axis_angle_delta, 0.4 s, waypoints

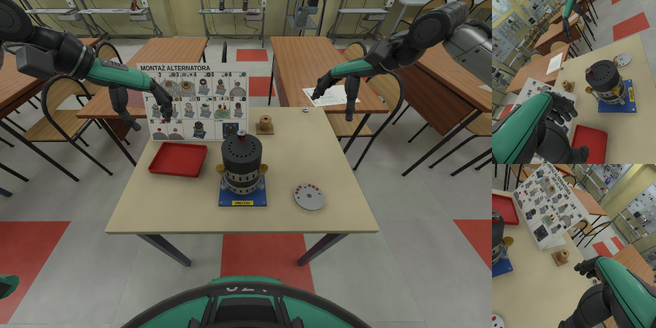R 527 -232 1090, 0 0 -100, 85 52 0, 96, tips 15 -12 123, 21 106 124, 4 106 125, -13 107 122, -28 104 102. L 437 217 1111, -1 0 -100, -56 83 0, 52, tips 15 -14 124, 21 -80 125, 4 -80 125, -12 -81 122, -27 -82 109. Base. Head 0 48. Camera 103 0 1366, 63 0 -78, 0 -100 0

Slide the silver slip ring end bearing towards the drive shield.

right position: 11.2 -3.6 -6.9; rotation: 0.00 -0.01 -1.00 28.2; thumb: 0.0 0.0 0.0; index: 0.0 0.0 0.0; middle: 0.0 0.0 0.0; ring: 0.0 0.0 0.0; little: 0.0 0.0 0.0
left thumb: -0.1 0.0 0.0; index: 0.0 0.0 0.0; middle: 0.0 0.0 0.0; ring: 0.0 0.0 0.0; little: 0.0 0.0 0.0
base: 0.0 0.0 0.0
